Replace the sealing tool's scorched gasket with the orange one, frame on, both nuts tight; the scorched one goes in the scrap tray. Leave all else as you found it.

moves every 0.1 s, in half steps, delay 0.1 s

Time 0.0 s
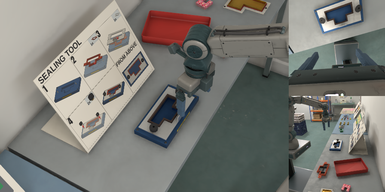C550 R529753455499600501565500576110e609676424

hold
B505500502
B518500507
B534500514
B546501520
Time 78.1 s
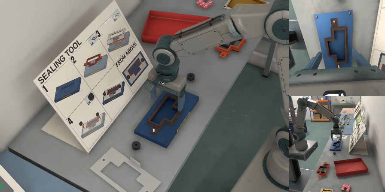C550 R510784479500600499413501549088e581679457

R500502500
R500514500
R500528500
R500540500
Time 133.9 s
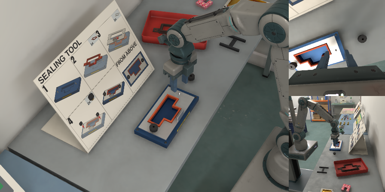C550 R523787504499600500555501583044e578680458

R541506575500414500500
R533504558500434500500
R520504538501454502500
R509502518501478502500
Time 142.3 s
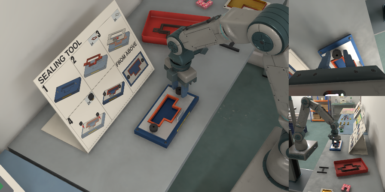C550 R521792498500600500578500437037e572681450

R500500500500378500500
R500500500500378500500
R500500500500376500500
R500500500498376501500
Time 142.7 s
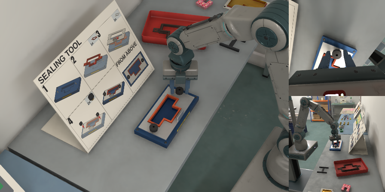C550 R521792498500600500598500522037e574680453

R500500500497378500500
R500500500500378500500
R500500500500378500500
R500498500498378501500
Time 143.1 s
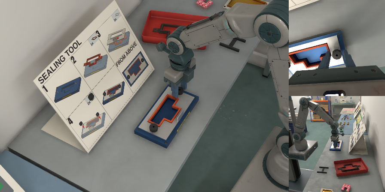C550 R521792498500600500544500590037e576680456

R500500500498376501500
R500500500498376501500
R500500500500378500500
R500500500500378503500
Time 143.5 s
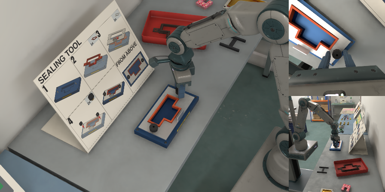C550 R521792498501600500458500591037e578681459

R500500500500376503500
R500498500498378501500
R500498500500378500500
R500500500501378502500
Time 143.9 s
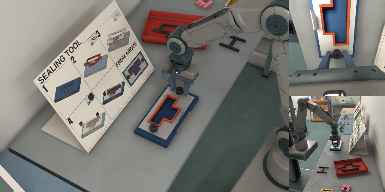C550 R521792498501600500403501524037e581681462

R500500500500376503500
R500500500498384501500
R500498500500428500500
R500500500500472500500
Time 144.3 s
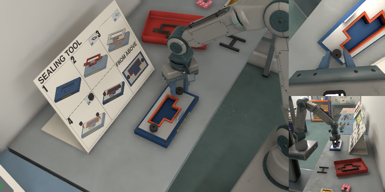C550 R521792498500600500413500450037e583681465

R500500500
hold
R500500500500510500484
R500500500500552500500
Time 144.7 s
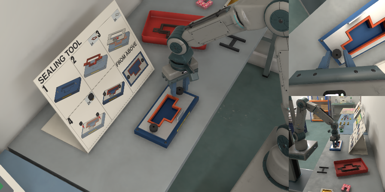C550 R521792498500600500413500450032e583681465

R500500500500596500500
R500500500502618499500
R500500500502622499500
R500500500500622497500
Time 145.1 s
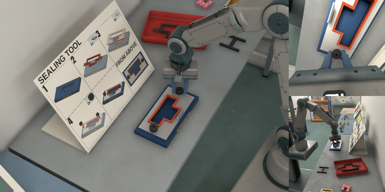C550 R521792498500600500403500525027e581681462

R500500500500624497500
R500500500500624497500
R500500500500622497500
R500500500500622497500
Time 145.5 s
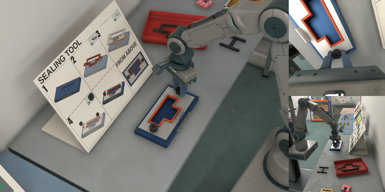C550 R521792498500600500449500586027e579681459

R500500500500624497500
R500500500500624500500
R500500500500622500500
R500500500502622499500
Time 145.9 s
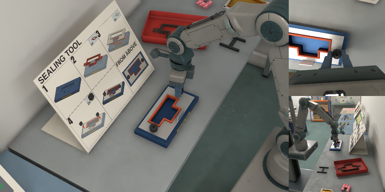C550 R521792498500600500546500589027e576680456

R500500500502624499500
R500500500502624499500
R500500500502622499500
R500500500502622499500
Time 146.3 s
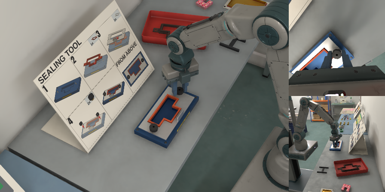C550 R521792498500600500598500520027e574680453

R500500500502624499500
R500500500500624497500
R500500500500622497500
R500500500502622499500
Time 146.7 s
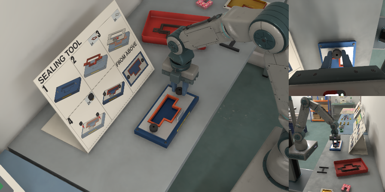C550 R521792498500600500583500444027e572681451

R500500500502624499500
R500500500502624499500
R500498500502606499515
R500498500500524500510
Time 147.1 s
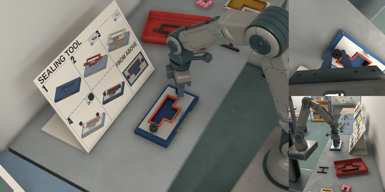C550 R521792498500600500501500400027e569681447

R500498500500434500500
R500500500500386500500
R500500500498376501500
R500500500498376501500
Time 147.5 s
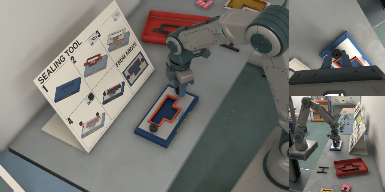C550 R521792498500600500561500421037e571681449

R501498502498378501500
R500500500498378501500
R500500500500376500500
R500500500500376500500
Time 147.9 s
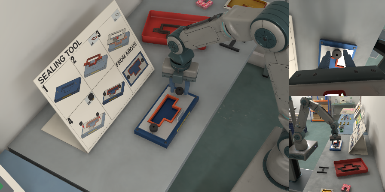C550 R521792498500600500600500499037e573680452

R500500500498378501500
R500500500498378501500
R500500500500378500500
R500500500500376500500
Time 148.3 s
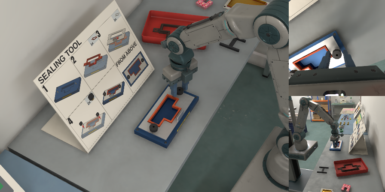C550 R521792498500600500572500570037e575680454

R500500500498376501500
R501500502498378501500
R500500500500378500500
R500500500500378500500
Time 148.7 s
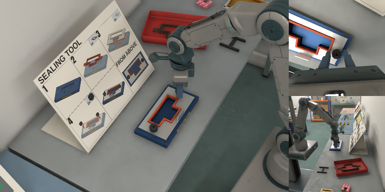C550 R521792498500600500479500598037e578681458

R500500500498378501500
R500498500498376501500
R500500500500376503500
R500500500500378503500
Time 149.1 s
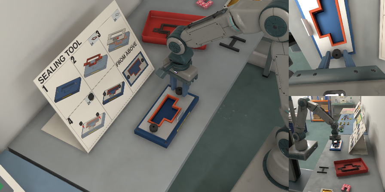C550 R521792498500600500410500544037e580681461

R500500500498378501500
R500498500500378500500
R500498500501386502500
R502500499500426503500
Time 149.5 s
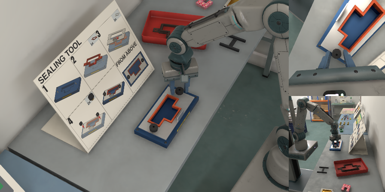C550 R521791498501600500405501469037e582681464

hold
R500500500500496500500
hold
R500500500500508500484
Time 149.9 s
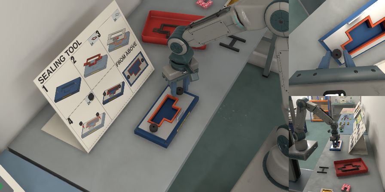C550 R521792498500600500414500449037e583681465

R500500500500550500500
R500500500499596498500
R500500500500618497500
R500502500500622497500
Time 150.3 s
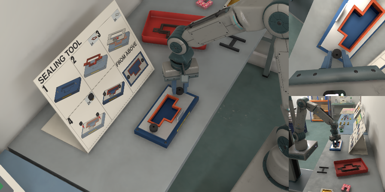C550 R521792498500600500400500503026e581681463

R500502500502624499500
R500502500500624497500
R500502500500622497500
R500502500500622497500
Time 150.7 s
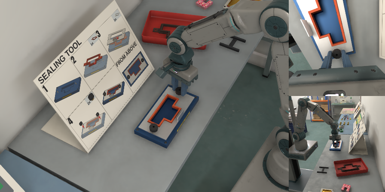C550 R521792498500600500440500580026e579681459

R500502500500624500500
R500502500500624500500
R500502500502622499500
R500502500500622497500
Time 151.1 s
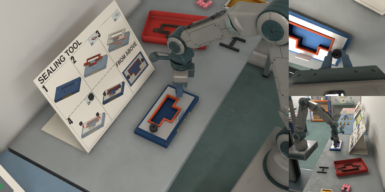C550 R521792498500600500515500599026e577680457

R500502500500622497500
R500502500502624499500
R500502500502624499500
R500502500502622499500
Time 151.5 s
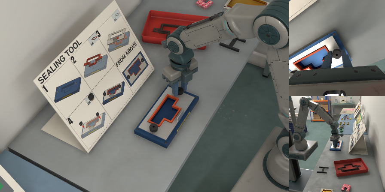C550 R521792498500600500586500550026e575680454

R500502500502622499500
R500502500502624499500
R500502500500624500500
R500502500500622500500
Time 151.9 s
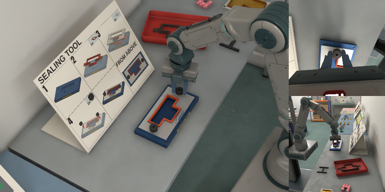C550 R521792498500600500589500454026e572680450

R500502500502622499500
R500502500500624497500
R500502500502624499500
R500502500500606500515
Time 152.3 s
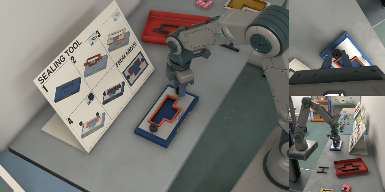C550 R521792498500600500519500402026e569681447

R500502500500522500511
R500502500500434500500
R501500502500386500500
R501498502498376501500
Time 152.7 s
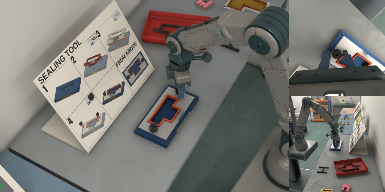C550 R521792498500600500542500409037e570681448

R500498500498376501500
R500500500498378501500
R500500500498378501500
R498500501498378501500
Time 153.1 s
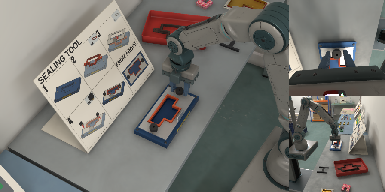C550 R521792498500600500597500477037e572681451

R500500500498378501500
R500500500500376500500
R500500500500376500500
R500500500498378501500
